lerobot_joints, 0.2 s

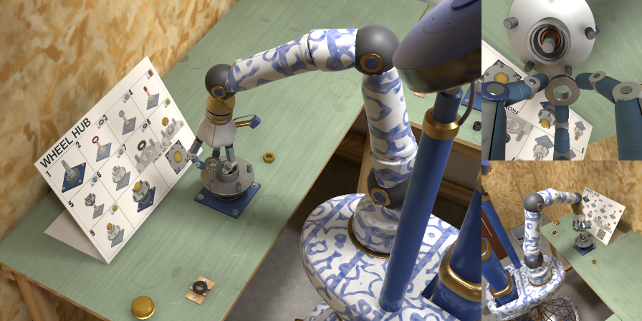R joints -1 10 26 112 -4 53 -91, 435 170 997, 9 6 -99, -48 88 1, 36, tips 0 -26 146, 23 13 146, -23 13 146. Torso joints 494. Base. Camera -353 988 2203, 45 -52 -73, -76 -65 0
{"j1.pos": -0.8, "j2.pos": 9.9, "j3.pos": 25.6, "j4.pos": 111.6, "j5.pos": -4.4, "j6.pos": 53.4, "j7.pos": -90.6, "grip.pos": 26, "thumb_x.pos": 0.0, "thumb_y.pos": -25.6, "thumb_z.pos": 146.3, "index_x.pos": 22.8, "index_y.pos": 13.2, "index_z.pos": 145.8, "middle_x.pos": -23.0, "middle_y.pos": 13.4, "middle_z.pos": 145.6, "t1.pos": 494.3, "forward.pos": 0.0, "left.pos": 0.0, "turn_left.pos": 0.0}

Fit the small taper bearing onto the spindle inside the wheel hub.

{"j1.pos": 2.0, "j2.pos": 11.0, "j3.pos": 24.0, "j4.pos": 111.1, "j5.pos": -4.6, "j6.pos": 58.0, "j7.pos": -95.8, "grip.pos": 15, "thumb_x.pos": 0.0, "thumb_y.pos": -21.4, "thumb_z.pos": 145.0, "index_x.pos": 17.2, "index_y.pos": 9.9, "index_z.pos": 143.7, "middle_x.pos": -17.2, "middle_y.pos": 9.9, "middle_z.pos": 143.6, "t1.pos": 494.3, "forward.pos": 0.0, "left.pos": 0.0, "turn_left.pos": 0.0}
